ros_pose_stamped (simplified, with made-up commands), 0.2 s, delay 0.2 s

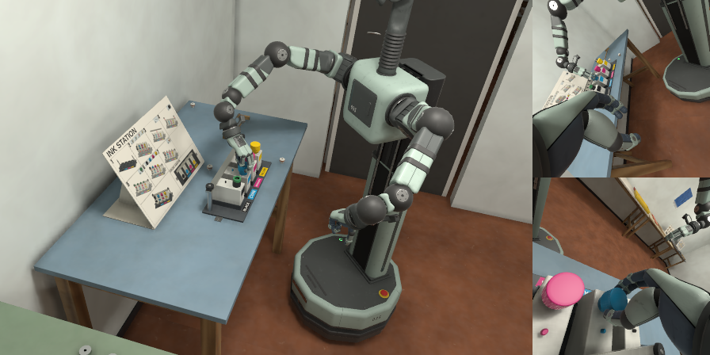R 548 -53 945, 0 0 -100, -33 94 0, 31, tips 13 17 104, 20 61 105, 5 60 105, -9 34 53. L 454 429 1011, 0 0 -100, 0 100 0, 39, tips 13 -14 105, 20 -65 105, 5 -65 105, -8 -34 56. Base. Camera 1070 1144 1864, -37 -72 -59, -91 41 7
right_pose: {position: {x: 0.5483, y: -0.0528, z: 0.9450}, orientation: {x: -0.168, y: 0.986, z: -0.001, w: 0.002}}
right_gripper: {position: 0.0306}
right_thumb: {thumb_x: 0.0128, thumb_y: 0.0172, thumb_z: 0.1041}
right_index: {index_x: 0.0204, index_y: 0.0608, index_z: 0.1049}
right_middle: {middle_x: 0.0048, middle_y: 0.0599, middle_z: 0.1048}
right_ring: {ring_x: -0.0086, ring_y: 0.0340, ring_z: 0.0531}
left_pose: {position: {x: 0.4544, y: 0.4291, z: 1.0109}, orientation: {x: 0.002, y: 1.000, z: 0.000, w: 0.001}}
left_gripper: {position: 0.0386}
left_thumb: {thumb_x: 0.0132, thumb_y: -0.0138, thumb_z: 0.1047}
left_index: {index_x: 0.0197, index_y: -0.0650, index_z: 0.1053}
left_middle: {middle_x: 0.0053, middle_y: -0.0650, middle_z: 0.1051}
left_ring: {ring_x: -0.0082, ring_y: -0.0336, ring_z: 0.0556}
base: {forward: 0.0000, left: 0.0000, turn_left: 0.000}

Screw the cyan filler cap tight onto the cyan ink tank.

right_pose: {position: {x: 0.5474, y: -0.0532, z: 0.9444}, orientation: {x: 0.172, y: 0.985, z: -0.002, w: -0.001}}
right_gripper: {position: 0.0154}
right_thumb: {thumb_x: 0.0143, thumb_y: 0.0369, thumb_z: 0.0992}
right_index: {index_x: 0.0189, index_y: 0.0513, index_z: 0.1031}
right_middle: {middle_x: 0.0045, middle_y: 0.0505, middle_z: 0.1018}
right_ring: {ring_x: -0.0086, ring_y: 0.0340, ring_z: 0.0503}
left_pose: {position: {x: 0.4535, y: 0.4290, z: 1.0112}, orientation: {x: 0.002, y: 1.000, z: 0.001, w: 0.001}}
left_gripper: {position: 0.0382}
left_thumb: {thumb_x: 0.0134, thumb_y: -0.0137, thumb_z: 0.1046}
left_index: {index_x: 0.0197, index_y: -0.0655, index_z: 0.1053}
left_middle: {middle_x: 0.0051, middle_y: -0.0651, middle_z: 0.1052}
left_ring: {ring_x: -0.0082, ring_y: -0.0336, ring_z: 0.0557}
